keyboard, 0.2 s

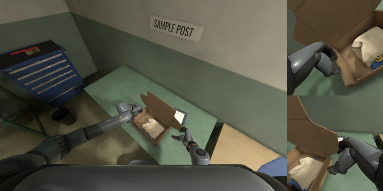R 229 694 212, -54 74 40, 64 5 77, 60, tips 17 8 124, 27 85 125, 6 85 125, -16 85 121. L -49 734 380, 0 100 1, -71 1 -70, 32, tips 17 -23 123, 26 -71 124, 6 -71 124, -15 -71 121. Base. Head 0 52. Camera 836, 0 79 62, 100 0 0

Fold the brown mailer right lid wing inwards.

R> x1 index 0 -2 -1
